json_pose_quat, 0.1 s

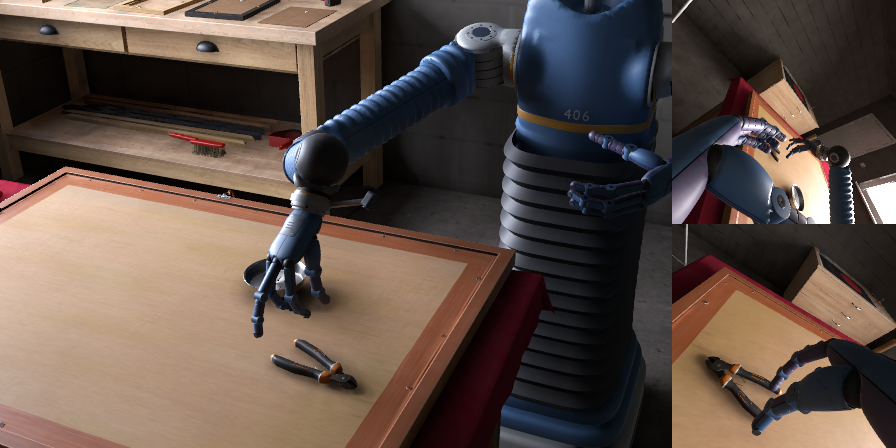R 986 -241 126, -1 15 -99, 95 -29 -5, 77, tips 17 11 144, 23 60 142, 5 148 135, -10 61 138. L 702 127 318, 6 -99 12, -96 -2 30, 116, tips 15 27 139, 23 -111 142, 6 -111 142, -11 -111 137. Camera 2034 338 894, -79 -40 -46, -43 90 -4
{"right": {"position": [0.986, -0.241, 0.126], "rotation": [0.061, -0.803, -0.591, -0.040], "gripper": 0.077, "thumb": [0.017, 0.011, 0.144], "index": [0.023, 0.060, 0.142], "middle": [0.005, 0.148, 0.135], "ring": [-0.010, 0.061, 0.138]}, "left": {"position": [0.702, 0.127, 0.318], "rotation": [0.590, 0.545, -0.377, 0.461], "gripper": 0.116, "thumb": [0.015, 0.027, 0.139], "index": [0.023, -0.111, 0.142], "middle": [0.006, -0.111, 0.142], "ring": [-0.011, -0.111, 0.137]}}

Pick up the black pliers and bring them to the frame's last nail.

{"right": {"gripper": 0.079, "thumb": [0.018, 0.011, 0.144], "middle": [0.005, 0.153, 0.133], "ring": [-0.010, 0.060, 0.138]}}
